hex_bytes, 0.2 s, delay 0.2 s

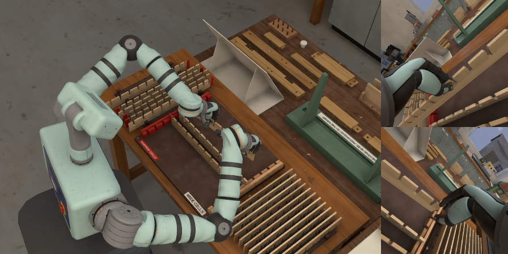R 205 1435 1020, 0 100 0, 80 0 60, 20, tips 12 23 105, 18 56 105, 3 56 105. L 76 1456 1187, 4 100 5, -69 6 -73, 2, tips 12 -32 104, 18 -45 106, 4 -47 105. Base. Camera 1585, 0 78 62, 100 0 0

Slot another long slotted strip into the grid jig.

7FB8018CA800800800C0580080080080080080080080080085A80F8F780080C844FFF800800800800800800800800800800800800
